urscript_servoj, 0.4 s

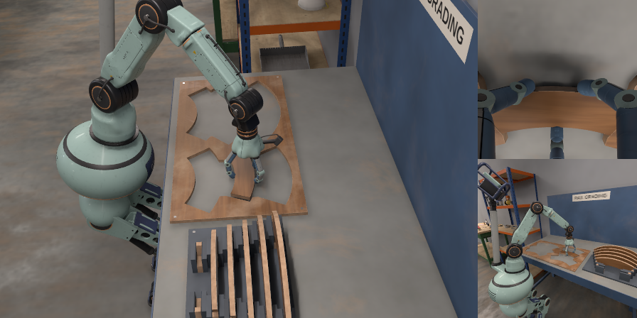R joints 35 21 103 8 47 78, 382 -272 22, 0 0 -100, -47 -88 0, 67, tips 0 -39 146, 31 18 146, -43 24 147. Torso joints 180. Base. Camera 353 -1494 1115, 0 76 -65, 100 -4 -5
servoj([0.6058, 0.3654, 1.7957, 0.1469, 0.8261, 1.3644])
rq_move(134)
set_thumb([0.000, -0.039, 0.146])
set_index([0.031, 0.018, 0.146])
set_middle([-0.043, 0.024, 0.147])
set_torso([0.180])
set_base([0.000, 0.000, 0.0000])

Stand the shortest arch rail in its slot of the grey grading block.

servoj([0.6398, 0.2947, 1.7641, 0.1631, 0.9197, 1.3326])
rq_move(161)
set_thumb([-0.001, -0.031, 0.144])
set_index([0.021, 0.020, 0.144])
set_middle([-0.024, 0.011, 0.143])
